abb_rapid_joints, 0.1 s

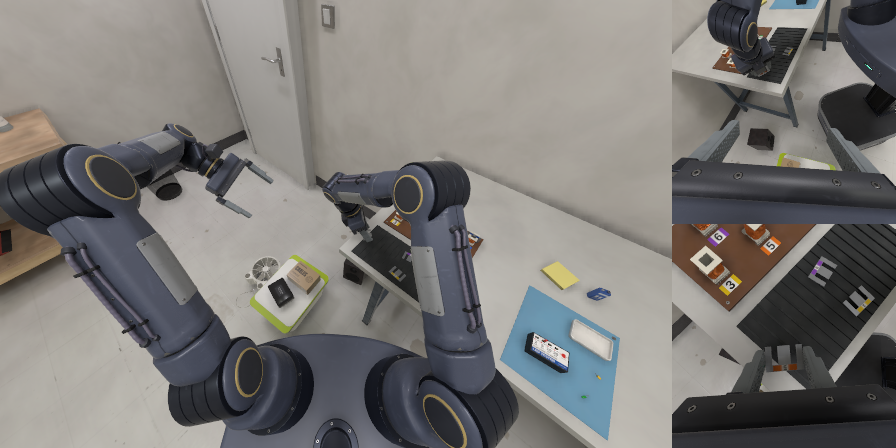R joints -29 60 -4 76 -39 74 130, 513 -70 56, -2 -46 -89, -99 -13 8, 47. L joints 12 30 -11 75 29 92 39, 487 260 233, -8 -74 -67, -91 33 -25, 110. Torso joints 482. Camera 48 7 689, 61 4 -79, 7 -100 0
T_ROB_R: MoveAbsJ [-29.1,60.4,-4.2,76.3,-39.3,73.7,129.8], vmax, fine, tool0;
T_ROB_R: g_MoveTo 47.0;
T_ROB_L: MoveAbsJ [12.3,29.9,-11.1,74.6,28.7,92.0,38.8], vmax, fine, tool0;
T_ROB_L: g_MoveTo 110.0;
Set_torso [482.0];

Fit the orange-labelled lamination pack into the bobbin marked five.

T_ROB_R: MoveAbsJ [-24.2,55.8,-2.8,79.2,-35.7,68.5,129.3], vmax, fine, tool0;
T_ROB_R: g_MoveTo 36.9;
